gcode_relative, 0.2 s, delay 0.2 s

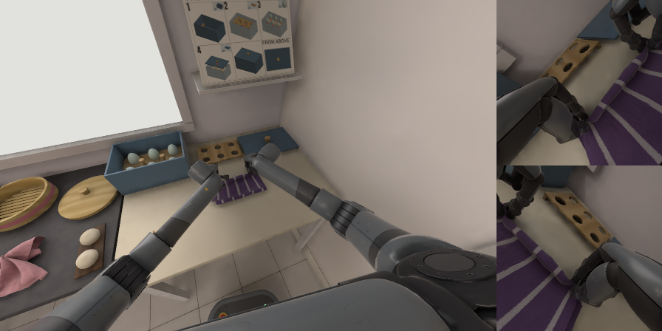R 663 -143 805, -2 -1 -100, 93 36 -2, 1, tips 17 34 124, 24 51 124, 6 52 124, -14 43 56. L 637 41 804, -1 0 -100, -99 14 1, 0, tips 17 -33 123, 24 -48 124, 6 -48 123, -14 -43 56. Base. Camera 129 -16 1456, 66 -14 -74, -20 -98 0

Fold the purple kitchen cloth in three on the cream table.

T1 G91 G1 X0.4 Y0.0 Z0.1 A0.0 B0.0 C0.3 S0.0
T2 G91 G1 X0.3 Y-0.1 Z0.1
